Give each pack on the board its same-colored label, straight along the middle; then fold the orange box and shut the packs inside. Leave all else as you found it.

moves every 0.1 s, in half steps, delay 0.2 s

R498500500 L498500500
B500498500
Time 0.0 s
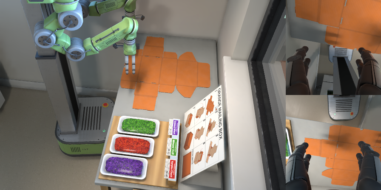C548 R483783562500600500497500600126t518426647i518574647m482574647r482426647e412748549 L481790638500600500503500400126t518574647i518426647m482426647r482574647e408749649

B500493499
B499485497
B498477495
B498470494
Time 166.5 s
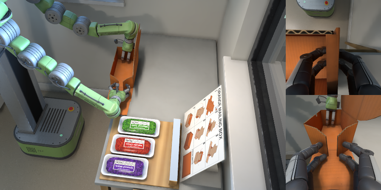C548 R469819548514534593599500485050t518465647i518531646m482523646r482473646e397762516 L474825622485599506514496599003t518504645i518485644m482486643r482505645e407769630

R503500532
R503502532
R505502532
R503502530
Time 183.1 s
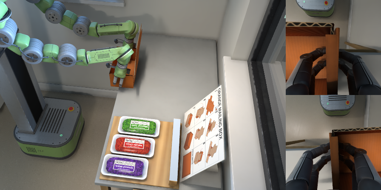C548 R463821558480598502515501599005t519493644i518514644m482515644r482494644e400758550 L474825622485599506514496599003t518504645i518486644m482486643r482505645e408770630

R499522512m500499500r500508497
R499518512i500499500m500501501
hold
hold
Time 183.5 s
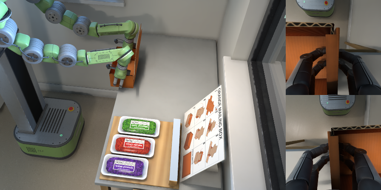C548 R464824558479598502515501599006t519492645i518513644m482515644r482493645e400759550 L474825622485599506514496599003t518504645i518485644m482486643r482505645e408770630

Rt500503499i500500499r500508497
Re498508502 L488522501e508500497
Ri501500500e498516502 Le508506497
Re498520502 Le510514495
Re500522504 Le510516495
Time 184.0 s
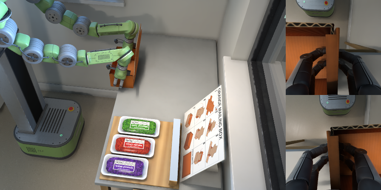C548 R464824559480598502515501599007t519491645i518514643m482516644r482493645e400760550 L474825622485599506514496599003t518504645i518486644m482486643r482505645e408771630

R497508510e502520504 Le510514495
Re502514504 Le510510495
R497510510e502510504 L488524501e510506497
Re502508504 Le508502497
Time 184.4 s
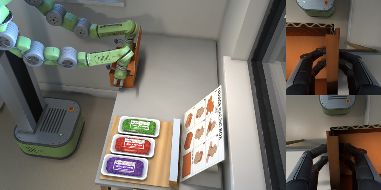C548 R464824559480598502515501599008t519491645i518514644m482516644r482492645e400764550 L474825622485599506514496599003t518504645i518486644m482486643r482505645e408775630

Re502506504 Le508500497
Re502504504 Le508500497
hold
Re502502504 Le508498497
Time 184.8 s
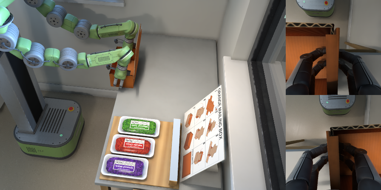C548 R464824559480598502515501599008t519491645i518514644m482516644r482493645e400765550 L474825622485599506514496599003t518504645i518486644m482486643r482505645e408776630

hold
hold
R495510513 L486524501 B501500500
R493510513 L484524503 B502499500
R489510515 L480524506 B504498500
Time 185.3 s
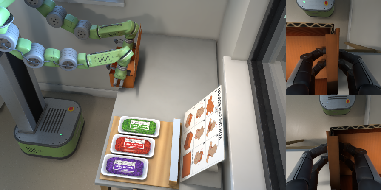C548 R464824559480598502515501599008t519491645i518514644m482516644r482492645e400765550 L474825622485599506514496599003t518504645i518486644m482486643r482505645e408776630

R485510515 L476524506 B505498500
R484510518 L474524506 B507498500
R480508520 L471524509 B508497500
R476510522 L469524511 B510496500
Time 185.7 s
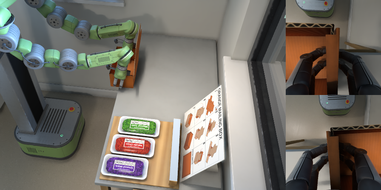C548 R464824559480598502515501599008t519491645i518514644m482516644r482492645e400767549 L473825622485599506514496599003t518504645i518486644m482486643r482505645e408777630

R476510520 L467524511 B511496500
R474510520 L465524511 B512495500
R472508523 L463524513 B513495500
R468508523 L461524514 B514495500
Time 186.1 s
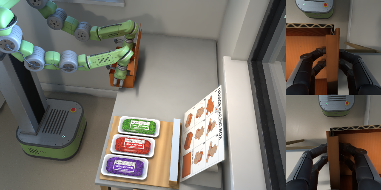C548 R464824559480598502515501599008t519491645i518514644m482516645r482492645e400769547 L473825622485599506514496599003t518504645i518486644m482486643r482505645e408779629

R468508525 L459524514 B515495500
R466508525 L457524516 B515494500
R464510525 L457524516 B516494500
R464510525 L455524516 B516493500
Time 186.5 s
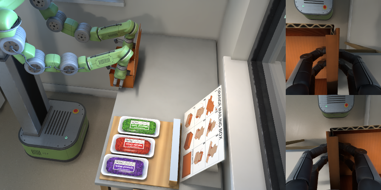C548 R463824559480598502515501599008t519491645i518514644m482516645r482492645e400771545 L473825622485599506514496599003t518504645i518486644m482486643r482505645e408780628

R464508527 L455524516 B516493499
R464508525 L455524516 B516494499
R464508523 L455524514 B517494500
R464508525 L457524514 B516494500
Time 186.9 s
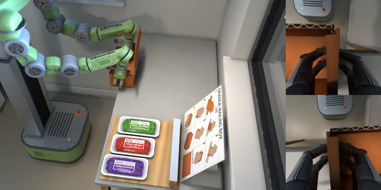C548 R463824559480598502515501599008t519491645i518514644m482516645r482493645e401772543 L473825622485599506514496599003t518505645i518486644m482486643r482505645e408780626

R464508523 L459524514 B515494500
R466508523 L459524514 B515494500
R468508523 L459524514 B515494500
R470508521 L463524511 B514495500
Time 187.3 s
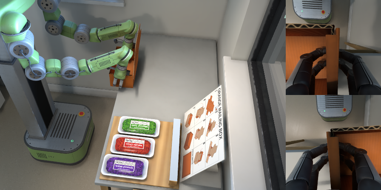C548 R463824559480598502515501599008t519491645i518515644m482516645r482493645e401773540 L473825623485599506514496599003t518505645i518486644m482486643r482505645e408780624

R472508519 L465524509 B512496500
R474508519t499505498 L467524509 B511496500
R478508518 L469524509 B510496499
R479508516 L470524507 B509496500
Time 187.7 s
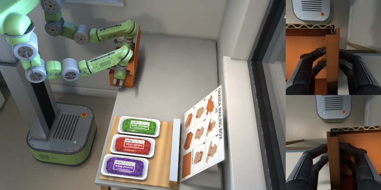C548 R463824559480598502515501599008t519491645i518514644m482516645r482493645e402774538 L473825623485599506514496599003t518505645i518486644m482486643r482505645e407780623

R481508514 L474524504 B507497500
R485508511 L478524502 B506498500
R487508511 L480524502 B505499500
L484524499
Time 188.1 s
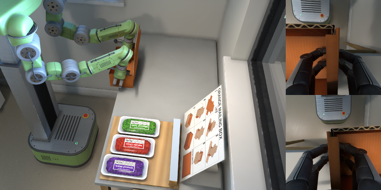C548 R463824559480598502515501599007t518492645i518515644m482516645r482493645e402774536 L473825622485599506514496599003t518505645i518486644m482486643r482505645e407780621

R495508509
L488524499
hold
hold
R497506508t500506498i500497500m500498499r500509497 L488522497t500480488i500528485m500525487r500470480
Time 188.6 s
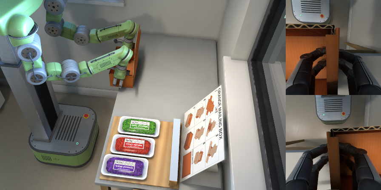C548 R463824559480598502515501599007t518492645i518515644m482516645r482493645e403774536 L473825623485599506514496599003t518505645i518486644m482486643r482505645e408780621

R497504508t500508496i500493497m500494497r500513494 L488518497t500483491i500523489m500520491r500475484
R497500506t500509496r500514494 L490516497t500486492i500519491m500516493r500478487
R498498504i500494498e500488500 L493514495t500488494i500516493m500513495r500480489
R509498489 L502514480t500489494i500514494m500511496r500482490
R524498474 L515514462t500490495i500513495m500510496r500483491
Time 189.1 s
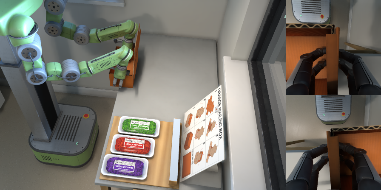C548 R463824559480598502515501599005t518492645i518513644m482515643r482493645e402773536 L473825623484598506514496599004t518505645i518486644m482486643r482506645e407779621

R533500463 L523516450i500512495m500509496r500484491
R534500459 L529516447t500491495i500511495m500508497r500484492
R532500459 L527516447r500485492
R532500459 L525518447i500510496m500507497
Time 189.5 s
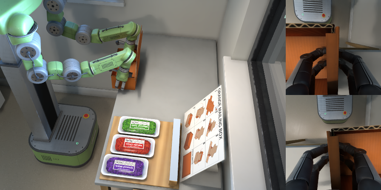C548 R468824552479598502515501599005t518492645i518514644m482515644r482494645e407772534 L477825616483598506514496599005t518506645i518486644m482486644r482507646e413778619

R533500461 L525518447
R533500461 L525518449t500491496m500506498r500485493
R533500461 L525518449
R531500461 L523520450
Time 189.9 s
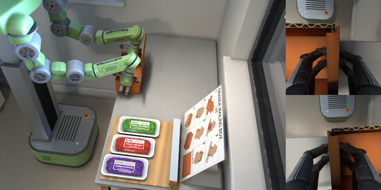C548 R474824543479598502515501599005t518493645i518514644m482515644r482494645e412771531 L484825606483598506514496599005t518506645i518486644m482486643r482507646e420776615

R525502468 L518522456
R520504478 L511524467
R511504491 L502526480
R504506500 L497528486
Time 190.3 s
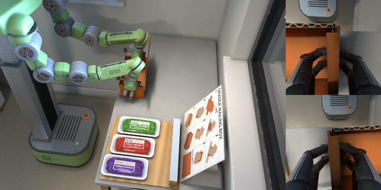C548 R479824536479598502515501599005t518493645i518514644m482515644r482494645e416770528 L489825599484598506514496599005t519506646i518486644m482486643r482507646e425774612

R502508502
hold
hold
Rt500506497i499495498m500496499r500509496 Lt500493497i500507498m500504499r500489495
Rt500502499i500498499m500499500r500503499 Lt500498499i500502499m500501499r500496498
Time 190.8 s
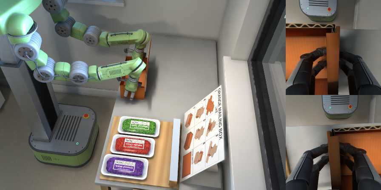C548 R480824535480598502515501599005t518493645i518514644m482515644r482494645e417771528 L489825599484599506514496599005t519507646i518486644m482487643r482507646e426774612

Rt500499500i500501500m500501500r500499500 Lt500501500i500499500m500499500r500501500
Rt500499500i500501500m500501500r500499500 Lt500501500m500498500
Rt500498500i500502500m500502500r500499500 L493528493t500501500i500498500m500498500r500501500
Rt500498500i500503500m500503500r500498500 Lt500501499i500497500m500497500r500501499
Rt500492500i500506501m500507501r500493500 Lt500507500i500493501m500492502r500506500
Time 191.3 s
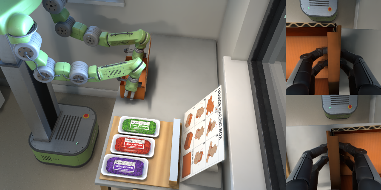C548 R480824535480598502515501599009t518490645i518515644m482517644r482492645e417771528 L489825598484599505514497599009t519510646i518485645m482486643r482510646e426775612

Rt500489501i500508502m500509502r500485501 Lt500514500i500490502m500485503r500514500
R500506500t500490501r500487501 Lt500513500m500481503
Ri500503501m500503502r500492501 Lt500507500i500496501m500479504r500507500
Rm500502502 Lt500501500i500500501m500479504
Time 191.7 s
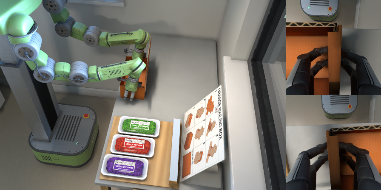C548 R480824535480598503515500599027t518480646i518522646m482524645r482480646e416771528 L490825598485599504514498599030t519522646i518476646m482480643r482521646e425775612

Rm500503501e500494500 Li500502500m500479504
Rm500504501 Lm500477504
Lm500476505
Rt500499501m500505502 Lm500475505
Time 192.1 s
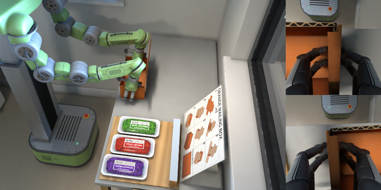C548 R480824535480598503515500599030t518478646i518523646m482524646r482478646e416770528 L490825598485599505514498599031t519523646i518476647m482477643r482523646e425774612

Lm500473505
Rm500506502 Lm500472505
Lm500470505
Rm500507502 Lm500469505
Lm500467504
R500500500m500508502 L491522495
R500488500e500476502 L491508495m500466504e505468493
R500470500m500507501e500460502 L491492495e505450493
R500452500m500499500e500446500 L491472495e505444493
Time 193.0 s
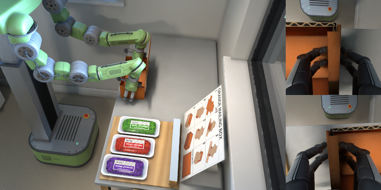C548 R480824535480598503515500599031t518477647i518523646m482528647r482478646e416768528 L490825598484599505514497599031t519523646i518477646m482473645r482523646e426772612

R496442500m500494499e500444500 L492452497m500487500e506444495
R494436501m500492499e500442500 L494434499m500515500e506440497
R494440501m500494499e502446500 L494440501m500526499e504444498
R496448500e504450500 L498448502m500526498e506448497
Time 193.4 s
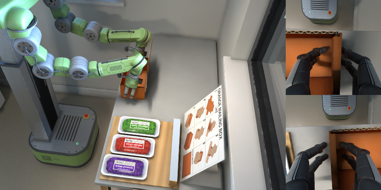C548 R481814535479598503515500599031t518477647i518523646m482528647r482478646e416757528 L489817597480598506515496599031t519523646i518477646m482444648r482523646e426760611

R498456500m500498500e504454500 L500454502m500517498e506452499
R500456500e504454500 L500456500m500510499e504454500
R498454498e502454500 L498456498m500506500e502456498
R498452498e502454500 L496454498e502454500
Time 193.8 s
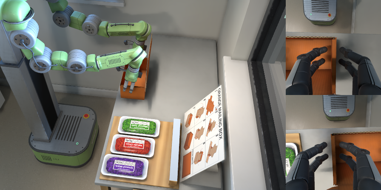C548 R480804536479598503515501599031t518477647i518523646m482524647r482478646e416747528 L489807598480598507515496599031t519523646i518477646m482472647r482523646e426750611

R496456500e502458500 L496456500e502456500
R496466500e504464500 L496466500e504462500
R498480500e502476500 L498480500e504476500
hold
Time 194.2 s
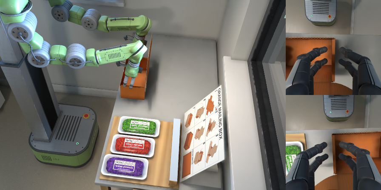C548 R480794535479598503515501599031t518477647i518523646m482523647r482478646e416738528 L489798598480598507515496599031t519523646i518477646m482477647r482523646e426741611

hold
hold
hold
hold
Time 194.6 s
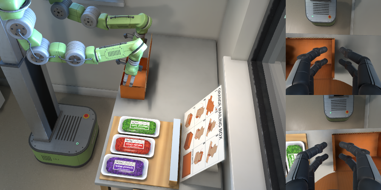C548 R480793535479598503515501599031t518477647i518523646m482523647r482478646e416737528 L489796598480598507514496599031t519523646i518477646m482477647r482523646e426740611

Rt500498501i500502501m500502501r500497501
Rt500486504i500514504m500515504r500485504
Rt500472504i500533504m500533504r500467504
Rt500459500i500540501m500541500r500457500
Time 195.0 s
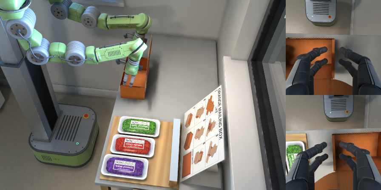C548 R480793535479598503515501599039t518472649i518527648m482527648r482473648e416737528 L489796598480598507515496599031t519523646i518477646m482477647r482523646e426740611

Rt500465496i500537496m500536496r500463496
hold
Rt500489497m500510497
hold
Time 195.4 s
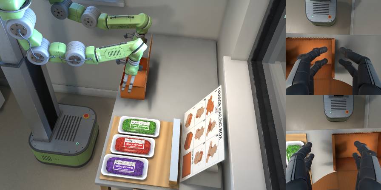C548 R480793535479598503515501599126t518429648i518571648m482571648r482429648e416737528 L489796598480598507515496599031t519523646i518477646m482477647r482523646e426740611

Rt500498499
Rt500501500
R486498481500500498500t500504500i500499500m500499500r500501500 L497492512t500502500i500498500m500498500r500502500
R467496445499498492500t500506502i500493502m500493502r500507502 L493482535
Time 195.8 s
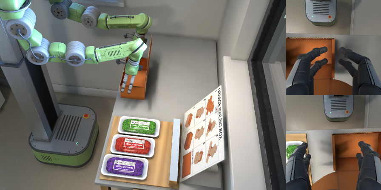C548 R480793535479598503515501599126t518425646i518574647m482574647r482426647e416737528 L489796598480598507515496599031t519523646i518477646m482477647r482523646e426740611

R452496418499498490500t500502500i500498500m500498500r500502500e439518467 L492474549498494498500
R445494409499500488500t500502501i500497501m500497501r500503501 L493472553493482495500
R447496408499500488500t500506501i500491502m500492502r500508502 L500478544485466489500
R447506406497498490500t501500500i500499500m500501500r500500499 L505492532479454488500
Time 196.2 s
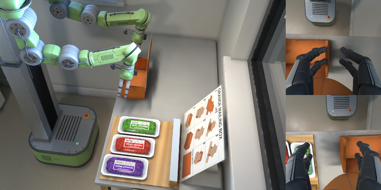C548 R473792521486599502514500599125t518429647i518570647m482570648r482430648e405740523 L488792606481598504509498600034t519525646i518475647m482475647r482525646e424738615

R456516410497498492500t500503500i500494501m500494501r500506501 L512496523475446488500
R466530415497500492500t500497499i500505498m500504498r500496498 L514496519473444490500
R473542420497500492500t500502500i500498500m500498500r500502500 L514496517471444493500
R477550424497500492500t500498499i500505498m500505498r500496498 L514492517469444495500
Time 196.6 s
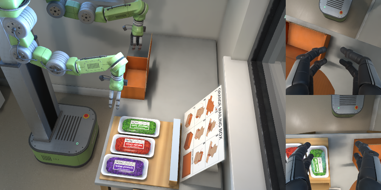C548 R464795503493600501513500599117t518433648i518565648m482565649r482434648e394747518 L490791611492598482474515595034t519525646i518475647m482475647r482525646e419740622

R479556428497498492500t500498499r500497499 L512492517468446499500
R481558427497500490500 L512492519466446501500
R485544443497500492500m500501499 L512492521464448505500
R491522471 L512492523463450507500
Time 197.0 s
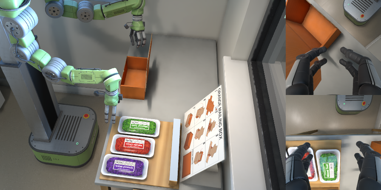C548 R460807488499600501513500599123t518430647i518569647m482570647r482431647e389754515 L494789613504591460441535573034t519525646i518475647m482475647r482525646e415741628

L512492523461452510500
L510492523459452512500
L510492525459454514500
L511490527457456516500
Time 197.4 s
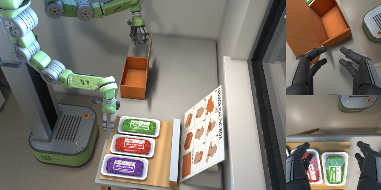C548 R459810484500600500513500599124t518430647i518570647m482570647r482430647e388756514 L497788617516578440418544536034t519525646i518475647m482475647r482525646e413741633

L509490527455460518500
L509492529453462518500
L509492531454464520500
L509490533452466523500
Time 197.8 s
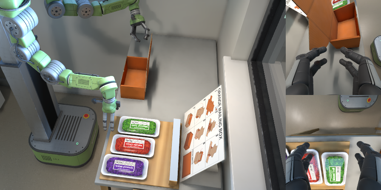C548 R459809484500600500513500599124t518430647i518570647m482570646r482430647e388756514 L500785623527559424407538497034t519525646i518475647m482475647r482525646e413741638

L504490526461476518500
L501494514479488510500
hold
hold
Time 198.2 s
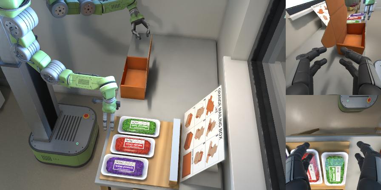C548 R459809484500600500513500599124t518430647i518570647m482570646r482430647e388756514 L502784628534542416406521472034t519525646i518475647m482475647r482525646e414741643

hold
hold
L498498498
R498500498 L498498496
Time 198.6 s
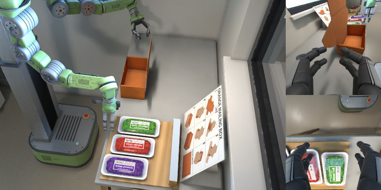C548 R459810484500600500513500599124t518430647i518570647m482570646r482430647e388756514 L502783628534542416406521472034t519525646i518475647m482475647r482525646e415741643

hold
hold
R500500498
hold
R504500502
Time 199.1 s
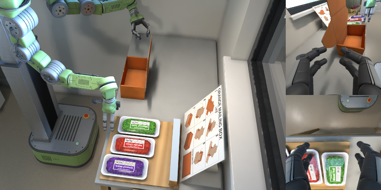C548 R459810484500600500513500599124t518430647i518570647m482570646r482430647e388756514 L502783627534542416406521472034t519525646i518475647m482475647r482525646e414741643

R528502516
R555506529e546496496
R572508538e560494496 L500500498e502496500
R576510539
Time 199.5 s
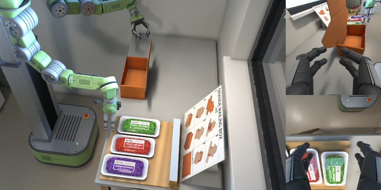C548 R463810486500600500513500599124t518430647i518570647m482570646r482430647e393755514 L502783627534542416406521472034t519525646i518475647m482475647r482525646e414741643

R574510537
R563516532 L496498500
R540524520
R515528509
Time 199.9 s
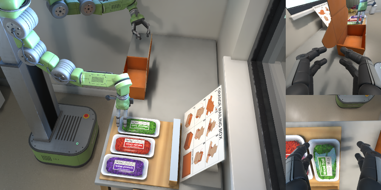C548 R478813493499600500513500599124t518430647i518570647m482570646r482430647e405752514 L502784627534542416406521472034t519525646i518475647m482475647r482525646e414740643

R500522502
hold
hold
hold
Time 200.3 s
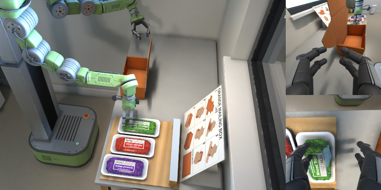C548 R482818495500600499513501599125t518430647i518570647m482570646r482430647e407753514 L502783627534542416406521472034t519525646i518475647m482475647r482525646e414740643

R498500498
R498502498
R498504498
hold
R496504500502500500500t500501500
R496504504
